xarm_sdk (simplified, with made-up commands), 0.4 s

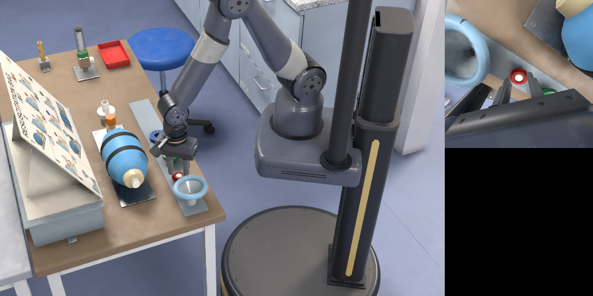R 379 209 37, -1 -1 -100, 99 -14 -1, 36. Base. Camera 36 1440 1214, 13 -75 -65, -99 -17 -1
arm.set_servo_cartesian([379.4, 209.1, 36.8, -179.4, 0.5, 81.7])
arm.set_gripper_position(275)
base.move(0.0, 0.0, 0.0)

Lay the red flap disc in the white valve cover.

arm.set_servo_cartesian([379.8, 209.1, 29.1, -179.5, 0.4, 81.7])
